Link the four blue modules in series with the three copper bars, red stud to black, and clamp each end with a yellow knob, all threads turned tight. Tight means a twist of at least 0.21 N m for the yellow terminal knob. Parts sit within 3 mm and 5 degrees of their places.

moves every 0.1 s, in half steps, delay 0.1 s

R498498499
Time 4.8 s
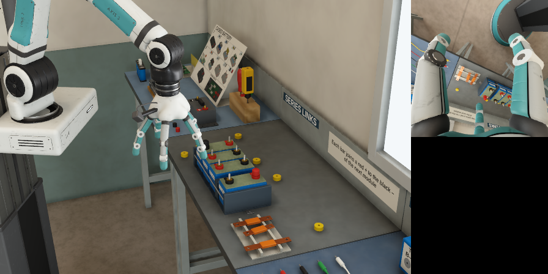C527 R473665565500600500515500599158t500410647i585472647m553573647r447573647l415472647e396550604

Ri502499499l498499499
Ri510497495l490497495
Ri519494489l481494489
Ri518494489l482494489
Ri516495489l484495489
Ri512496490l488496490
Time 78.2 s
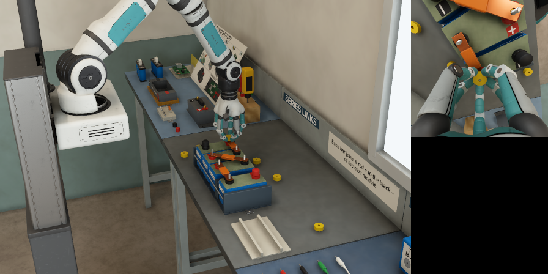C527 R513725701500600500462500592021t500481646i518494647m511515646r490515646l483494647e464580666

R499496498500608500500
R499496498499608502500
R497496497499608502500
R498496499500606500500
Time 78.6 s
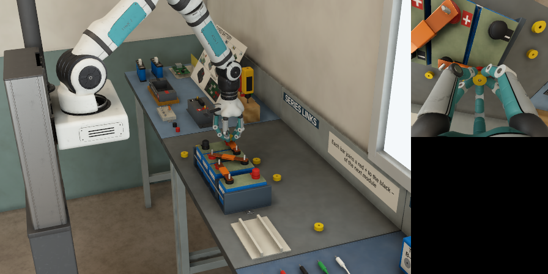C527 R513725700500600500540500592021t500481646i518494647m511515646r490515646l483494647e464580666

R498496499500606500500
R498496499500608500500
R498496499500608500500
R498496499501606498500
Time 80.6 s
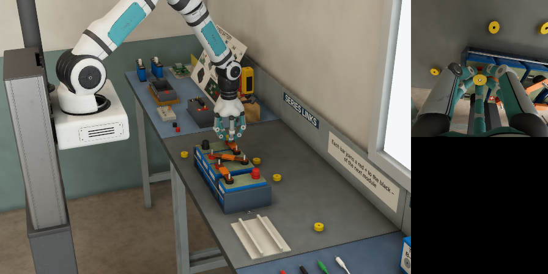C527 R513724701500600500461499408026t500479646i520495647m511518647r488516646l481493647e464580666

R499498498502396501500t500497500i504498499m503502499r498504500l496499500
R499498498500394500500m503502500r498503500
R499498498500392500500i502499500m501502500r499502500l498500500
R499498498500392500500t500499501l498500500
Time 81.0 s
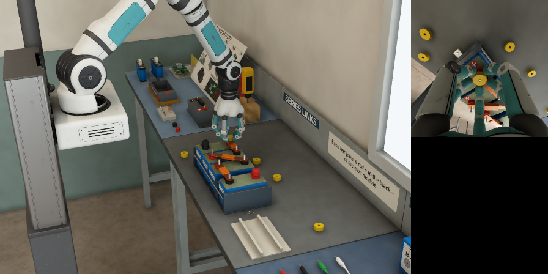C527 R513724701500600500537500407032t500476646i523493646m514520646r486519646l478492647e464580666

R499498496502394501500i500499501m501500501r500501501
R499498498502394501500i500499500
R499498498500392500500m501500500
R499498498500392500500
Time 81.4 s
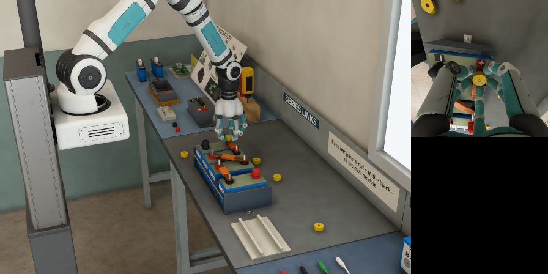C527 R513724701500600500592500461034t500475647i524493647m515521647r486520647l477492647e464580666

R499498498500394500500
R499498498502394501500
R499498498502392501500
R499498496500392500500
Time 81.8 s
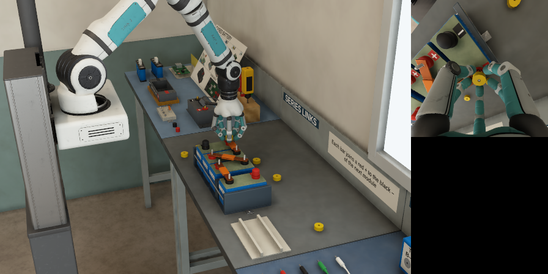C527 R513724701500600500592500539034t500475647i524492646m515520646r486520647l477492647e464580666

R499498498500394500500
R499498498500394500500
R499498498500392500500
R499498498500392500500
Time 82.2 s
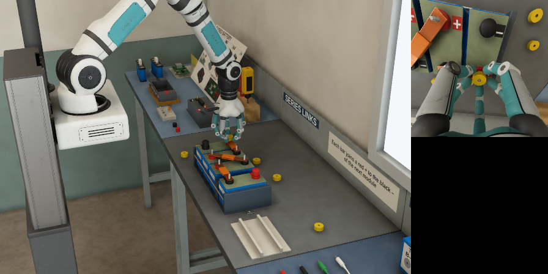C527 R513724701500600500536500593034t500475647i524492646m515521646r486520647l477492647e464580666

R499498498502394501500
R499498498502394501500
R499498498501394498500
R499496498501392498500
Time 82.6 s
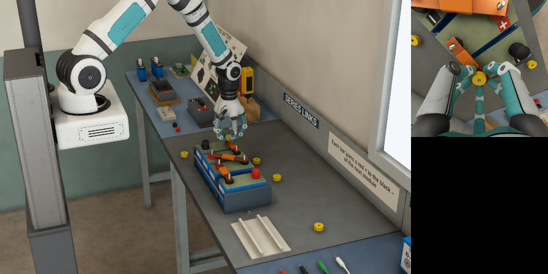C527 R513725701499600500459500591034t500475647i524492646m515521646r486520647l477492647e464580666

R499496498500392500500
R499498498500394500500
R499500498500394500500t500501500r501498500l501501500
R499498498500394500500t500505500i496501500m498497500r503495500l504502500
